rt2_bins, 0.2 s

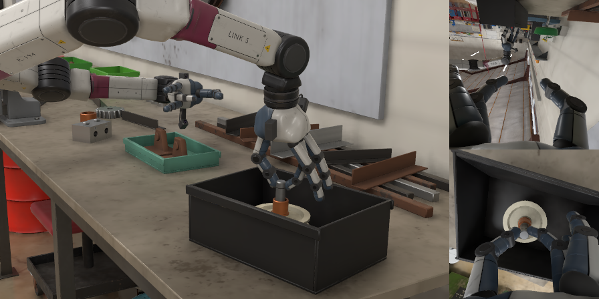R 603 -467 126, 13 12 -98, 54 -84 -3, 9, tips 0 -15 144, 23 78 145, 0 12 146, -23 78 145. L 719 34 190, 0 -100 6, 100 0 -1, 56, tips 0 38 145, 23 -103 129, 0 -36 146, -23 -102 130. Camera -52 -1378 470, 49 84 -25, 86 -50 1

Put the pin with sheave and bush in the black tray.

0 128 128 117 130 128 128 255 128 128 128 128 128 128 128 128 128 128 128 128 128 128 128 128 128 128 141 128 128 128 128 128 128 128 128 128 128 128 128
